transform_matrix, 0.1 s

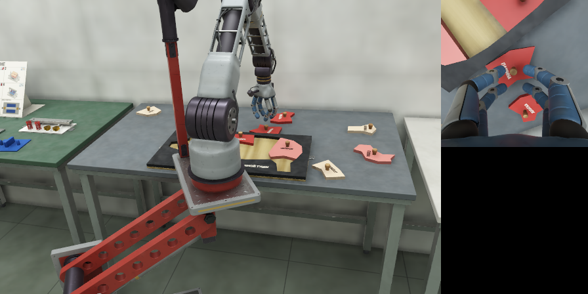R 596 462 82, 0 0 -100, -44 90 0, 28, tips 18 -22 146, 18 22 146, -18 22 147, -18 -22 147. Base. Camera 50 -1024 739, 20 87 -45, 97 -25 -6
matrix: -0.897 -0.441 0.004 0.596 -0.441 0.897 -0.002 0.462 -0.003 -0.003 -1.000 0.082; gripper: 0.028; thumb: 0.018 -0.022 0.146; index: 0.018 0.022 0.146; middle: -0.018 0.022 0.147; ring: -0.018 -0.022 0.147
base: 0.000 0.000 0.000

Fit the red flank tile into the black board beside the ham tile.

matrix: -0.781 -0.625 0.010 0.616 -0.625 0.781 0.006 0.472 -0.012 -0.002 -1.000 0.071; thumb: 0.018 -0.023 0.146; middle: -0.018 0.023 0.147; ring: -0.018 -0.023 0.147
